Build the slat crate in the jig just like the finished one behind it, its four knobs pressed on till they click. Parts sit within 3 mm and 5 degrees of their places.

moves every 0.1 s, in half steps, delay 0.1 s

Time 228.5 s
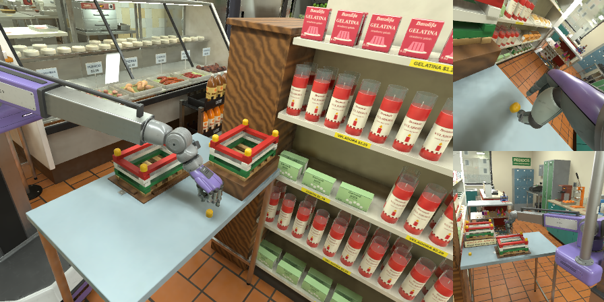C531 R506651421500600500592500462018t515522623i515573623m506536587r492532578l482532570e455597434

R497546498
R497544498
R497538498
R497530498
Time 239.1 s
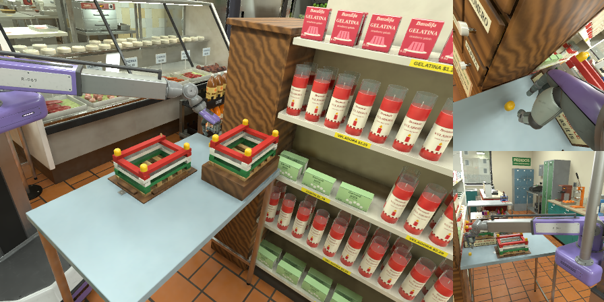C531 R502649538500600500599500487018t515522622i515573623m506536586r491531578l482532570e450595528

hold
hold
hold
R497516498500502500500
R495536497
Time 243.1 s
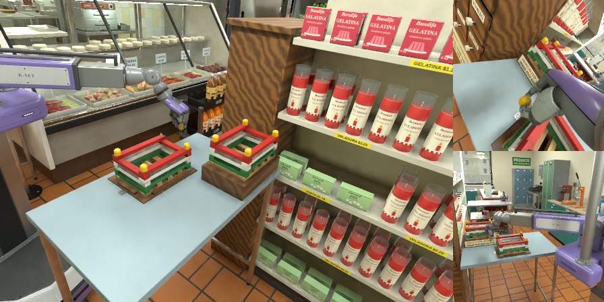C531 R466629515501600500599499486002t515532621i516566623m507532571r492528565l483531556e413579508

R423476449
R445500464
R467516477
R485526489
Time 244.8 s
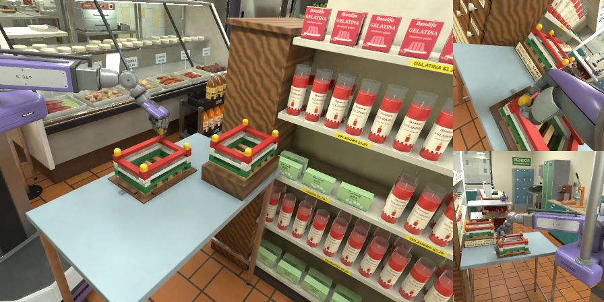C531 R449632503500600500599500487002t515532621i516566623m507533570r492529564l483531556e396580498

R498508499
R498498499
hold
hold
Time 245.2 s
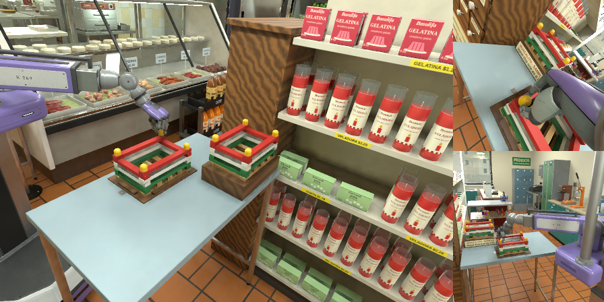C531 R449633503500600500599500487002t515532621i516566623m507533570r492529564l483531556e396581498

hold
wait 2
R499492497t503513496
R499486497
R498484499
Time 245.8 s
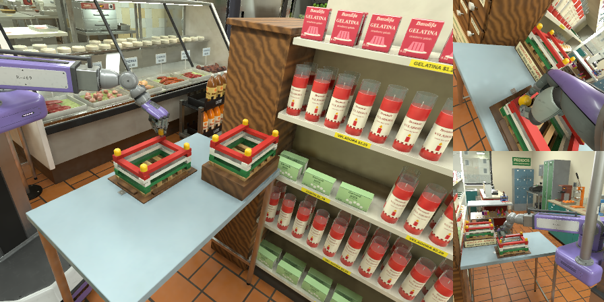C531 R449632503500600500599500487002t516532621i516566623m507533570r492529564l483531556e396581498

R498486499
R498490499
hold
hold
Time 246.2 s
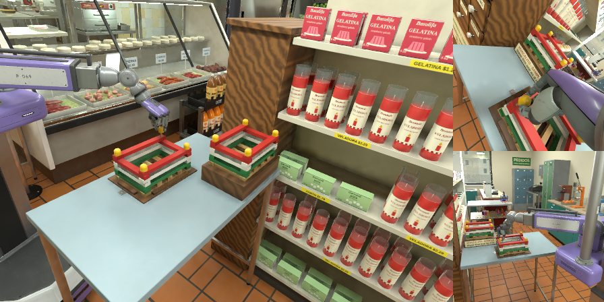C531 R449630503500600500599500487002t517532622i516566623m507533570r492529564l483531556e396579497

hold
R498502499
R498506499500502500500
R500508500
R500510500t500513495
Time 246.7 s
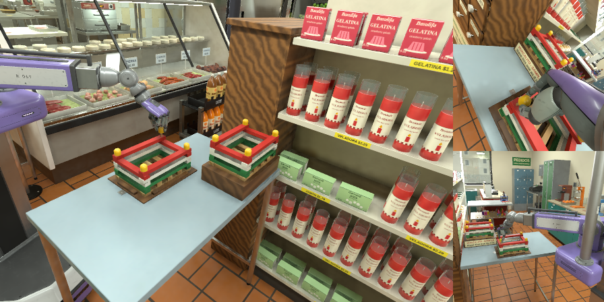C531 R449630503500600500599500486002t517532622i516566623m507533570r492529564l483531556e396579498

R498510499
R498508496
R497504498
R498502499
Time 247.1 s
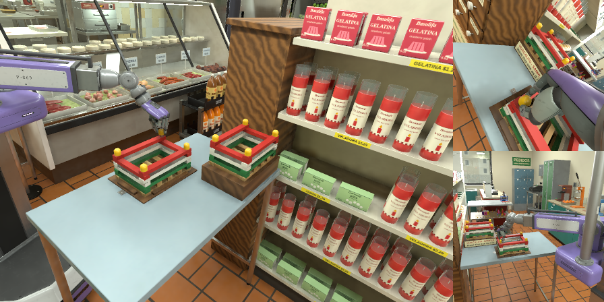C531 R449632503500600500599500486002t515532621i516565623m507533570r492529564l483531556e396581498

R497502501
hold
R498500496
hold
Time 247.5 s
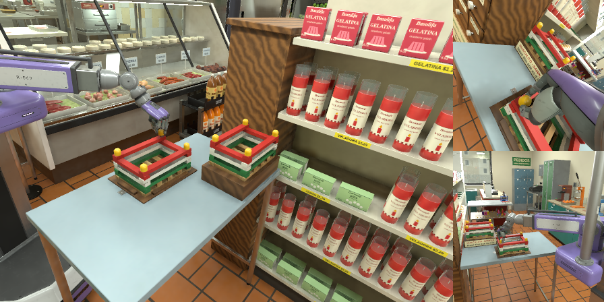C531 R449633504500600500599500486002t515532621i516565623m507533570r492529564l483531556e396581498

R500500496
R502500497
R503500499
hold
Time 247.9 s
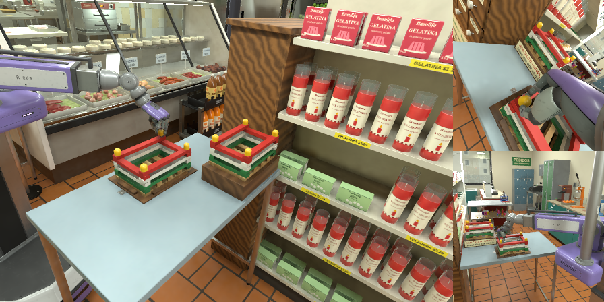C531 R449633503500600500599500486002t515532622i516565623m507533570r492529564l483531556e396582498

R499498502
R497500501t503514495i501488497
R496500500501500498500
R497502498
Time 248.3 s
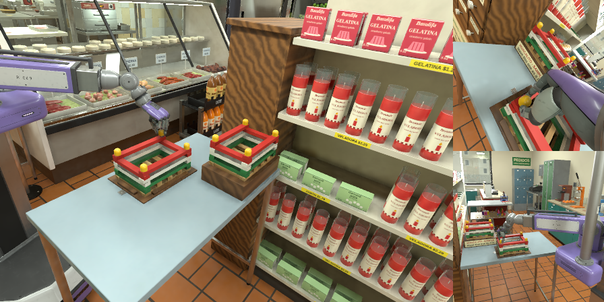C531 R449633504500600500599500486002t516532621i515565623m507533570r492529564l483531556e396582498

R499502497
R499506497
R499506497
hold
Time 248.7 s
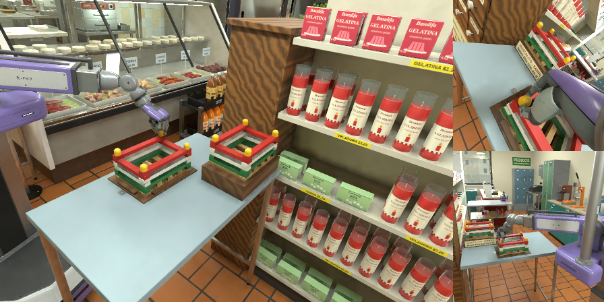C531 R449634503500600500599500486002t516532621i515565622m507533570r492529564l483531556e396582498

R499502497
hold
hold
Rt500513496i501489498
